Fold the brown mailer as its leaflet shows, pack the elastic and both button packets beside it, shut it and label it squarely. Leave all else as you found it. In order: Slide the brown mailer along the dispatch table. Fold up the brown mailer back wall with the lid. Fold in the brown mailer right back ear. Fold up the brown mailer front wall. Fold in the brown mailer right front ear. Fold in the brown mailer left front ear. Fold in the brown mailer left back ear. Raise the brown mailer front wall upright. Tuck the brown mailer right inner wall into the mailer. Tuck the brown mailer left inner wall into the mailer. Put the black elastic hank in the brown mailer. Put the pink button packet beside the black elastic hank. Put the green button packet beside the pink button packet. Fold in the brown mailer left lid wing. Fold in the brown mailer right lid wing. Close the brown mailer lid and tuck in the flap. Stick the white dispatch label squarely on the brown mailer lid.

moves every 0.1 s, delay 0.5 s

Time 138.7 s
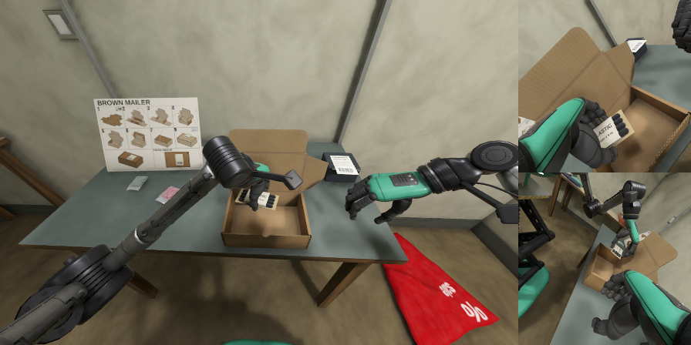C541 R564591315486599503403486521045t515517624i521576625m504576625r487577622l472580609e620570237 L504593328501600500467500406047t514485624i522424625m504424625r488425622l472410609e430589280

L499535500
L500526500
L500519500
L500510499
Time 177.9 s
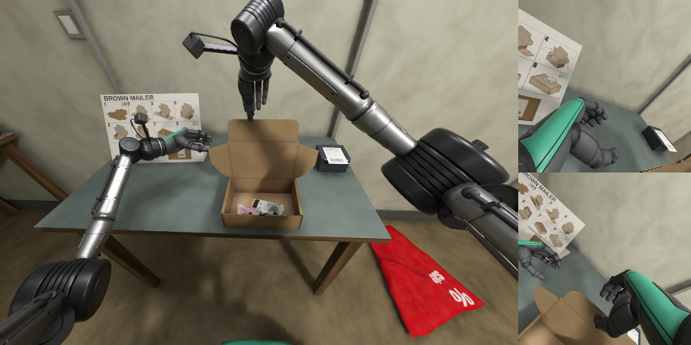C541 R492550368501599513487487598028t515525624i521569625m504568625r487568622l472570609e561544299 L451583384593535510509503400053t515488625i521419626m504419626r488418622l472417609e417589275

Rt500503500i500496500m500496500r500495500l500495500
Rt500503500i500496500m500496500r500495500l500495500
Rt500504500i500496500m500495500r500495500l500495500
Ri500496500m500495500r500495500l500495500
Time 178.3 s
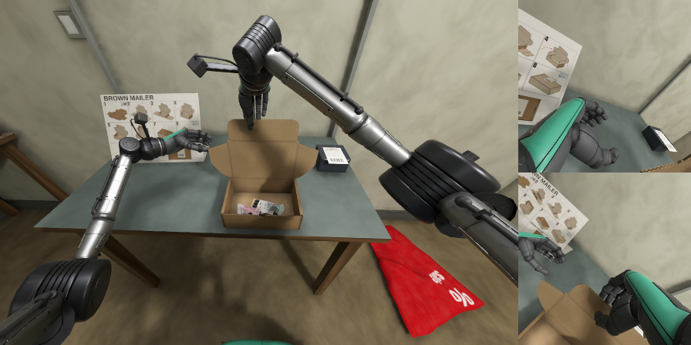C541 R492555368501599512487488598020t515528624i521564625m504563625r487562622l473564609e562548298 L451583384593535510509503400053t515488625i521419626m504419626r488418622l472417609e417589275

Rt500504500i500496500m500495500r500496500l500496500
Rt500504500i500495500m500495500r500497500
Rt500504500i500495500m500496500
Rt500504500i500495500
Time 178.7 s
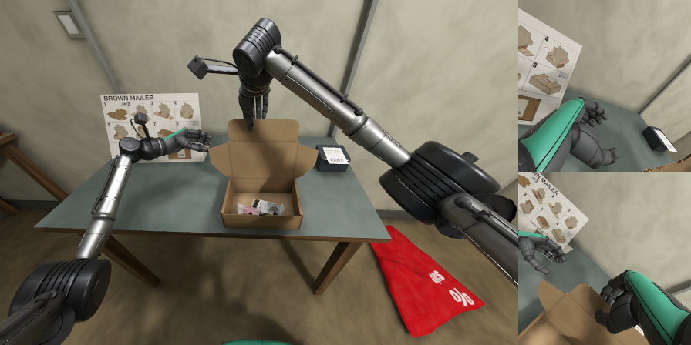C541 R492556368501599512487488598012t515532624i521559625m504558625r487555622l472557609e562548298 L451583384593535510509503400053t515488625i521419626m504419626r488418622l472417609e417589275

Rt500501500i500498500m500499500r500499500l500498500
Rt501507498i499496498m500498499r500496500l500496500
Rt501515494i499492496m501496498
R501500499t502520492i499490495m501495497
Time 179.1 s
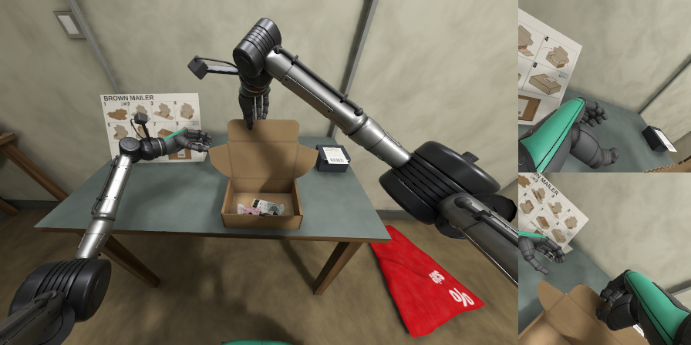C541 R492556368501599512487488598002t515536624i521554626m504552625r487551622l472553609e562548298 L451583384593535510509503400053t515488625i521419626m504419626r488418622l472417609e417589275

R501499499t502518493r501496498
Rt502518493i499489496m500495498
hold
Rt501518493
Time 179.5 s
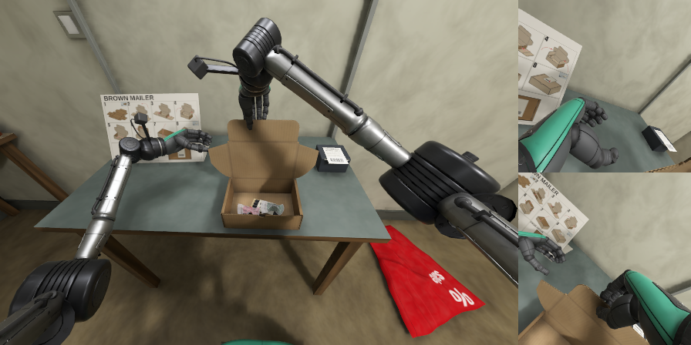C541 R492556368501599512487488598000t515538624i521552625m504551625r487548622l472550609e562548298 L451583384593535510509503400053t515488625i521419626m504419626r488418622l472417609e417589275

hold
R500501500 L501500501
R500505500499500500500 L502500503499500500500
R500508500 L510500502
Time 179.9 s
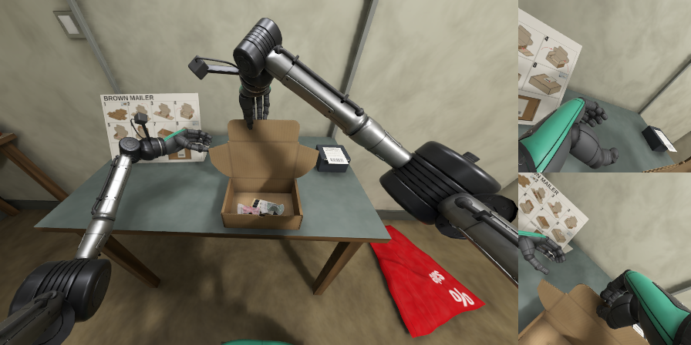C541 R492556368501599512487488598000t516538624i521552625m504550625r487548622l472549609e562548298 L451583384593535510509503400053t515488625i521419626m504419626r488418622l472417609e417589275

R500511500 L522500499499500500500
R500512501 L525500494
R500512501 L516500490
L505501486
R500512501 L498501483
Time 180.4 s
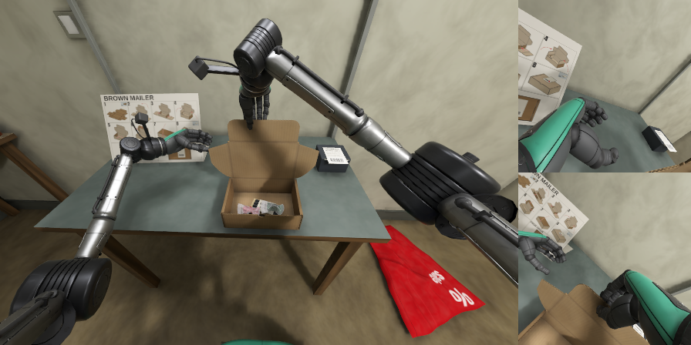C541 R492556368500599512487488598000t515538624i521552625m504550625r487548622l472549609e562548299 L451583385593535510509503400053t515488625i521419626m504419626r488418622l472417609e418589276

L497500482
L499500481
L502500481
L507500483
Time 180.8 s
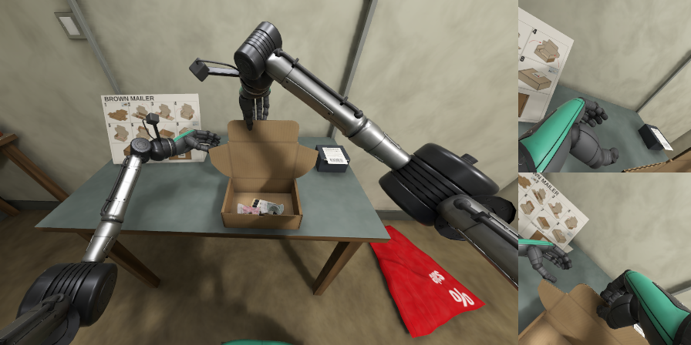C541 R492556368500599513487488598000t515539624i521552625m504550625r487548622l472549609e562548299 L459583382593535510509502400053t515488625i521419626m504419626r488418622l472417609e419593273

L511500485
L514500487499500500500t501503500
R500511504498500500500 L518500491497500500500
R500510507496500500500 L521500496495500500500t502505500
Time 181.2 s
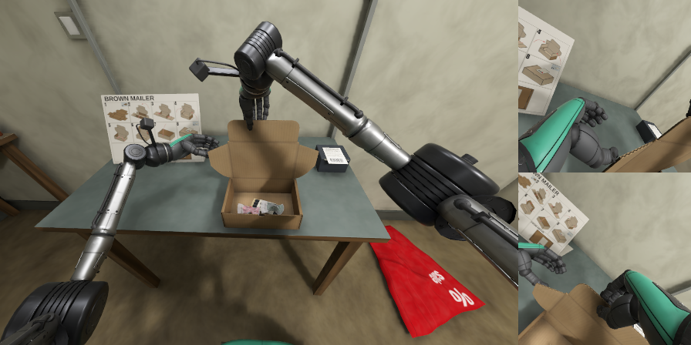C541 R492556368500599513487488598000t515539624i521552625m504550625r487548622l472549609e562548299 L459583374593535510510502400052t515486625i521419626m504419626r488418622l472417609e416596265

R500509509495500500500 L523500499495500500500
R500508509495500500500 L523500501
R500507507496500500500 L519500501t503503500
L510500501499500500500
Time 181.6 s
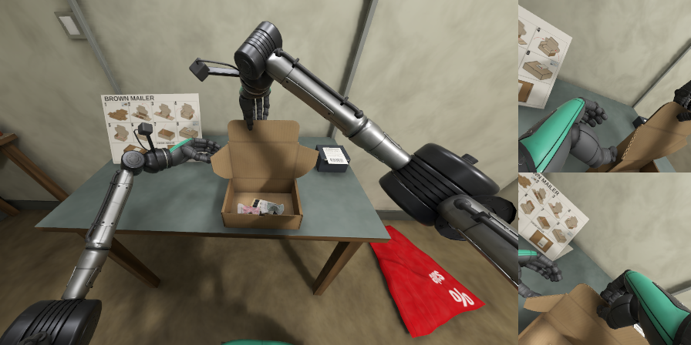C541 R492556368500599512487488598000t515539624i521552625m504550625r487548622l472549609e562548299 L463583367593535510510502400051t514485624i521419626m504419626r488418622l472417609e416599261

hold
hold
Lt502500501
L506502499t501495501i500505500m500505500r500505500l500505500
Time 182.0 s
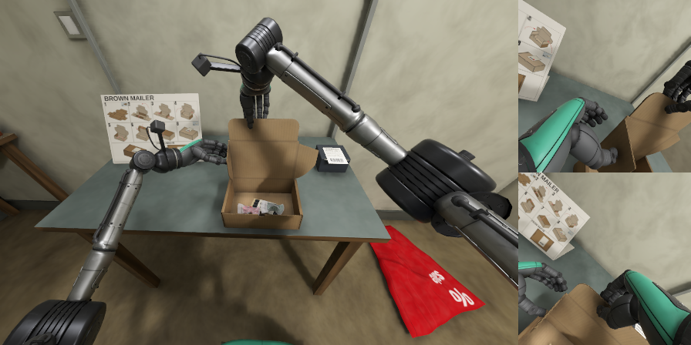C541 R492556371500600507486493599000t515539624i521552625m504550625r487548622l472549609e560546299 L472583366593535508510497401053t514488624i521419626m504419626r488418622l472417609e419599262

L516506496t500494500
L520508495i500505500m500505500r500505500l500505500
L518505497t500495500i500505500m500505500r500505500l500505500
L513502500t500501500i500506500m500505500r500505500l500505500
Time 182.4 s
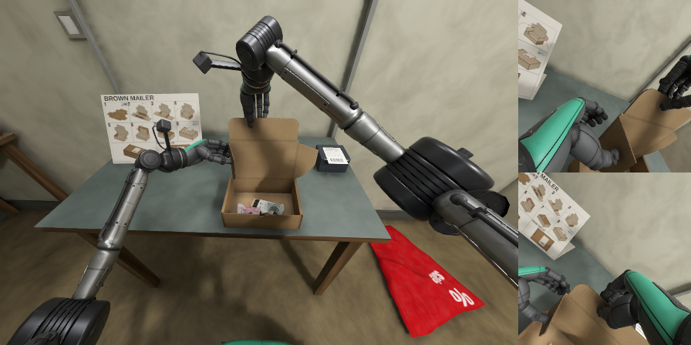C541 R492556371500600506486494599000t515539624i521552625m504550625r487548622l472549609e559546299 L473583366593536507509496401055t515490624i521419626m504419626r488418622l472417609e419599262

L511500501i500505500m500505500r500505500l500505500
L510500502i500506500m500505500r500505500l500505500
L507500503i500506500m500505500r500505500l500505500
L504501504i500506500m500505500r500505500l500505500
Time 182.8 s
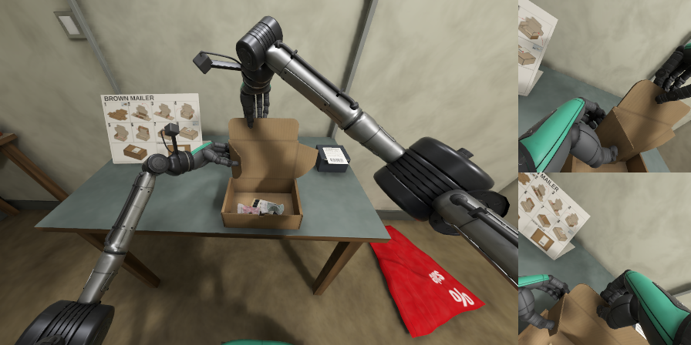C541 R492556371500600506486494599000t515539624i521552625m504550625r487548622l472549609e559546299 L479585365593535507509496401043t515483624i521425626m504426626r488425622l472424609e421601261

L501501504i500506500m500506500r500505500l501505500
L500501504i500506500m500506500r500505500l501505500
L500501505i500506500m500506500r500505500l500505500
L500500505i500506500m500506500r500505500l500505500
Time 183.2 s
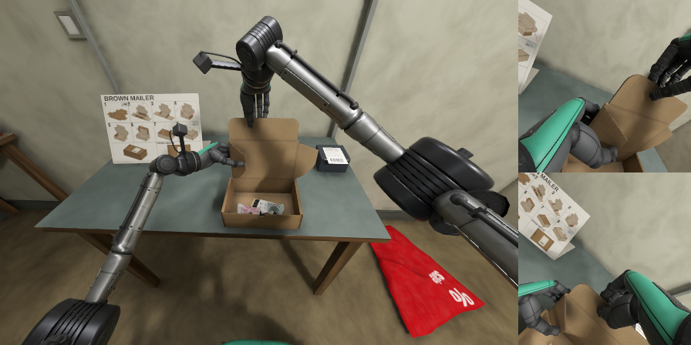C541 R492556371500600506486494599000t515539624i521552625m504550625r487548622l472549609e559546299 L483585365593535507509496401038t514486624i521433626m504432626r488431622l472430609e423601262

L500500505i500506500m499506500r500505500l500505500
L500501504i500506500m499506500r500505500l500505500
L500501504i500506500m500506500r500505500l500505500
Lt501487499i500504498m500502499r500508500l500508500
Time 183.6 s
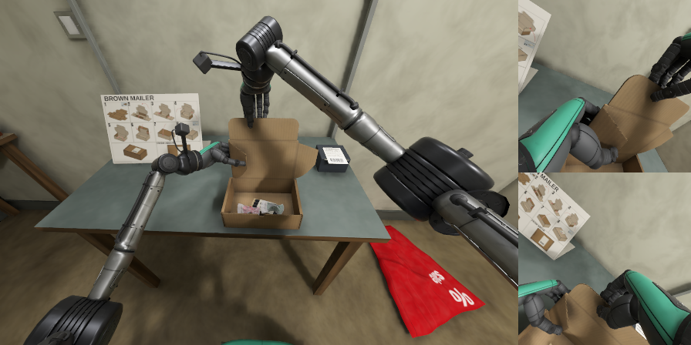C541 R492556371500600506486494599000t515539624i521552625m504550625r487548622l472549609e559546299 L483585366593535507510496401032t515487624i521440626m505439626r488438622l473437609e424600263

Lt501484498i500504497r500507500l500506500
Lt501482498i500506498m500503498r500507500l500506500
Li499507498m500504499r500504498l501502499
Lt500490499i499508498m501504499r501505498l502503499
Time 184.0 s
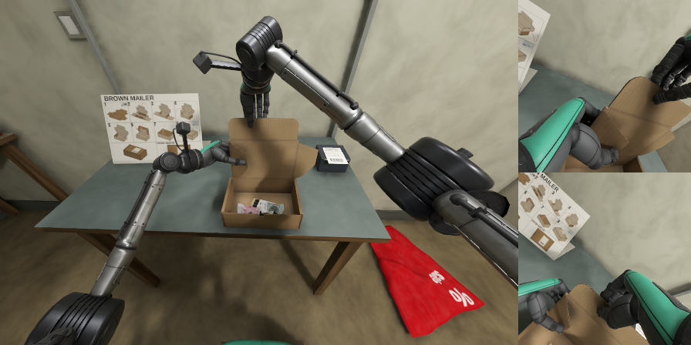C541 R492556371500600506486494599000t515539624i521552625m504550625r487548622l472549609e559546299 L483585368593535508510496401027t515488624i521447626m504446626r488444622l472443609e424600264

Lt500491498i499509497m501505499r501505498l502503499
Lt500489498i499510496m500505499r501504498l501502499
Lt500495499i500504498m500502500r500502499l501501500
L500500498t501500500i500499500m500499500r500499500l500499500
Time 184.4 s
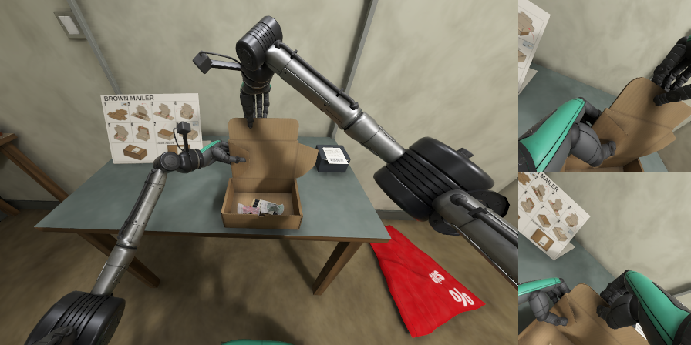C541 R492556371500600506486494599000t515539624i521552625m504550625r487548622l472549609e559546299 L483585368593535508510496401009t516474623i521451625m504449624r487450622l472449610e424600264

Lt500501499i500498500m500497499r500498500l500498500
L499500498t500502500i500498500m500497499r500498500
L498501498t500502500i500498500m500497500r500498500l500498500
L497501498t500502500i500498500m500497500r500498499l500498500
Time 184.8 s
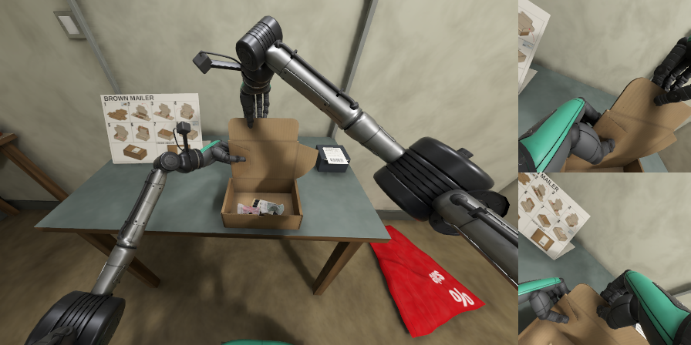C541 R492556371500600506486494599000t515539624i521552625m504550625r487548622l472549609e559546299 L483585368593535508510496401005t515473624i520453624m504452625r488451622l472450609e424600264

L495501498t500508500i500488499m500489500r500490499l500487500
L494500498t500514500i500476499m500476499r500480499l502474498
L492500499t500520500i500474499m500475501r501471498l501475499
L491500499t500523499i500478500m500482501r501482500l499481499
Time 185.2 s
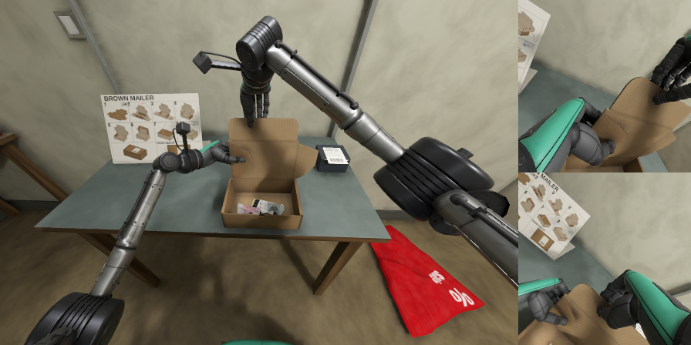C541 R492556371500600506486494599000t515539624i521552625m504550625r487548622l472549609e559546299 L483585367593535508510496401013t515475624i521448625m504447625r487447622l472446610e424600264

L488501499t500518499i500490501m500491501r500488500l500491500
L485501499t501511498m500496500r500496501l500496500
L480501500t501504499
L475500500t500495501
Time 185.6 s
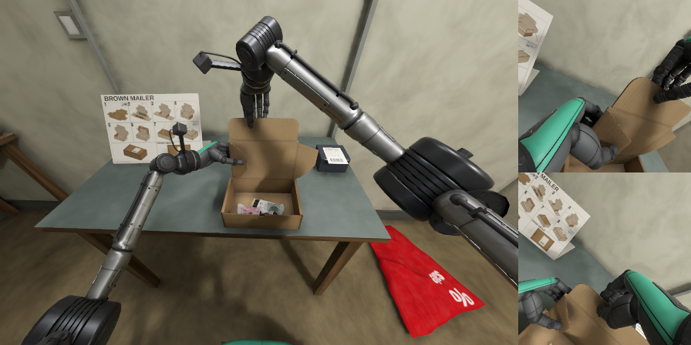C541 R492556371500600506486494599000t515539624i521552625m504550625r487548622l472549609e559546299 L481585366593535508510496401049t515490624i521426625m504425625r487427621l473423609e422600263

L467500499t499491502
L456500498t499490502
L461501498t500492501
L479501499t500494500
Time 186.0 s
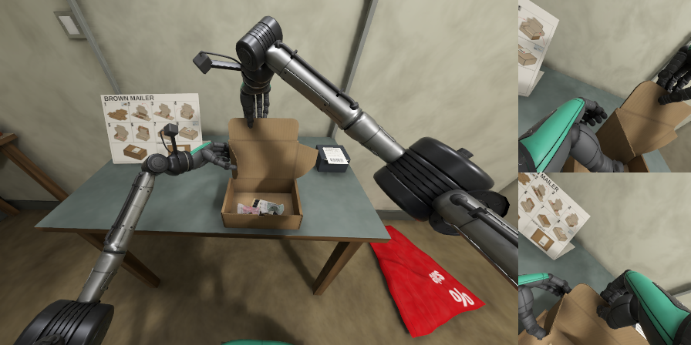C541 R492556371500600506486494599000t515539624i521552626m504550625r487548622l472549609e559546299 L475585366593536508510496401077t516508622i521416626m504416625r488415622l473413609e419600261

Lt500495500
Lt500495500
L500500501t500496500
hold
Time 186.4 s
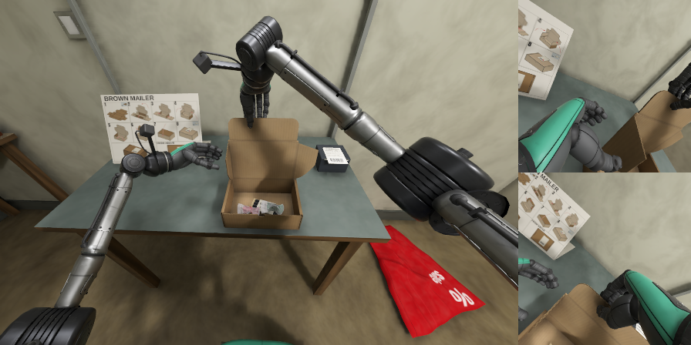C541 R492556371500600506486494599000t515539624i521552625m504550625r487548622l472549609e560546299 L460585364593536508510496401066t515498624i521416626m504416625r488415622l473413609e413598258

hold
hold
L500501502
hold
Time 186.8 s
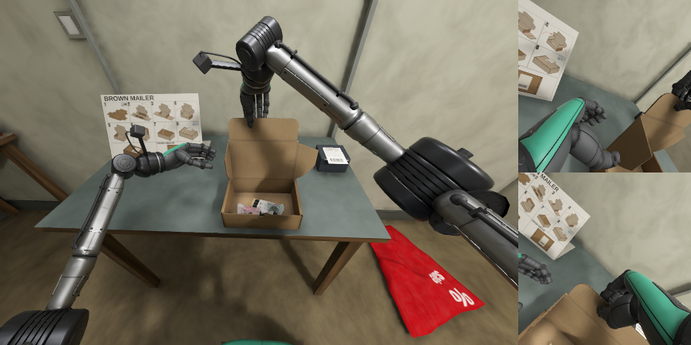C541 R492556371500600506486494599000t515539624i521552625m504550625r487548622l472549609e559546299 L458585364593536507510496401060t515491624i521416626m504416625r488415622l473413609e413598258

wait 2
R500506501t501509497i499495498m500497499r500499499 Lt500494500i500505500m500506500r500505500l500507500
R500504501t499500500i500499500m500499500r500499500 Lt500489500i500511500m500511500r500511500l500512500
R500503501t500499500i500501500m500501500r500501500l500501500 Lt500499500i500501500m500501500r500506500l500505500
R500501500t500499500i500502500m500502500r500502500l500502500 L499497501500500501500t500490499i500504499m500502499r500506500l500504500
R500500500t500499500i500502500m500503500r500503500l500503500 L495479505502501506500t500499500i500503500m500503500r500502500l500503500
R500496500t500498500i500503500m500503500r500503500l500504500 L491460508503503513500t500496500i500505500r500504500
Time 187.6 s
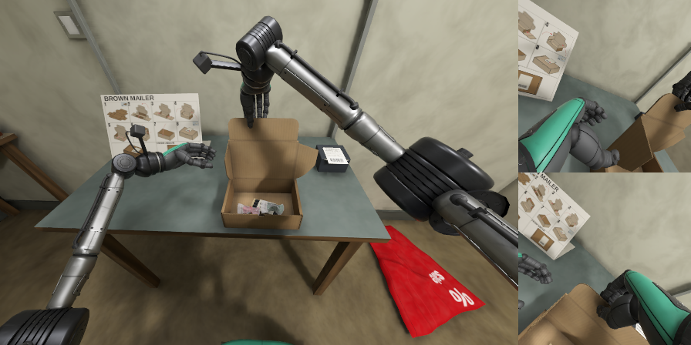C541 R492556371500600506486494599000t515539624i521552626m504550625r487548622l472549609e559546299 L458585364593536507510496401059t515490624i521416626m504416625r488415622l473414609e413598258

R500489500t500491500i500510500m500512500r500511500l500510500 L493449508504503518500t500498500i500504500m500504500
R500482500t500486500i500514500m500516500r500515500l500519500 L500447506504503519500t500488498i500505499
R500474499t500483500i500517500m500519500r501517500l500520500 L509448504505503519500t500499500i500501500m500502500
R503469501500501501500t500482500i500518500m500518500r501517500l499517501 L515451502505503519500t500494499i500504500m500503500
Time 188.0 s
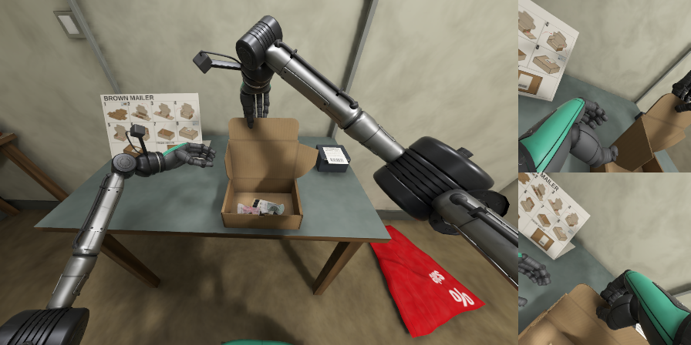C541 R492556371500600506487494599002t515536624i521554626m504552625r487550622l472551609e559546299 L458584364593537507510496401043t515481624i521423625m504422625r488425622l473423609e412596260

R517470506499502507500t500488500l500514500 L523455499504503519500t500505501i500499500m500501500
R532476511499503513500t500495500r500511500e523496499 L529458497504503520500i500499500
R544483514499504517500 L536462496504503520500m500499500
R548489515499505519500t500501500 L540467496504503519500
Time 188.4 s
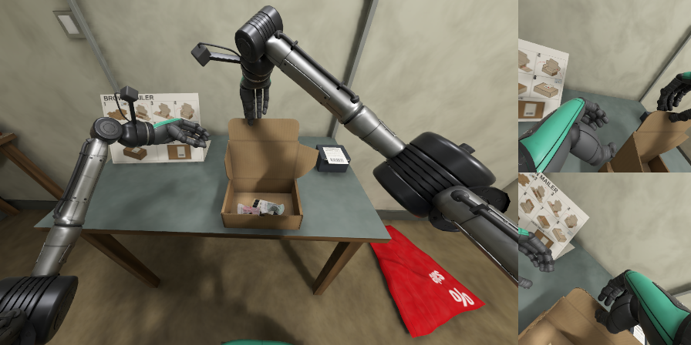C541 R492551371500600506487494599025t515525624i521566626m504566625r487563622l472566610e558542299 L456565368581558506505503400031t515474623i521429625m504427625r488428622l473426609e406583273

R548497516500505519500 L543473496504503519500
R547503516500505519500 L545478496504502519500
R547510515499504519500 L547484496504502520500
R547515514499504519500 L548491498504502520500
